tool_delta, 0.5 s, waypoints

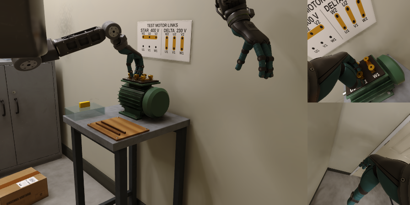R 288 93 735, 2 100 4, 41 3 -91, 96, tips 15 -12 123, 21 106 124, 4 106 125, -13 107 122. L -82 180 1172, 6 100 -5, -73 1 -68, 24, tips 15 -29 124, 21 -70 126, 4 -66 126, -12 -68 122. Base. Camera 370, 1 26 97, 100 -2 0

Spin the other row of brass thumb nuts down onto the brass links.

R499501500500500500500 L595493509500500501497t500500500i500505499m500501500r500503499 B500500500
